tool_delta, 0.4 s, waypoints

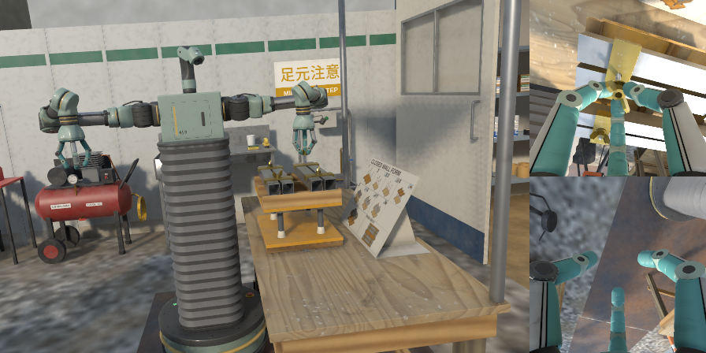R -727 224 1501, 0 100 0, 100 0 -5, 56, tips 0 -36 146, 31 18 146, -31 18 146. L 149 256 1666, -1 100 1, 78 1 -62, 12, tips 0 16 147, 12 -7 147, -11 -6 147. Base. Camera 537, -1 21 98, 100 7 0

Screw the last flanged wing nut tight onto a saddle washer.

R500501500500499501499t500500500i500500500m500500500 L500500522500500500488t500490495i490509494m508505496 B500500500
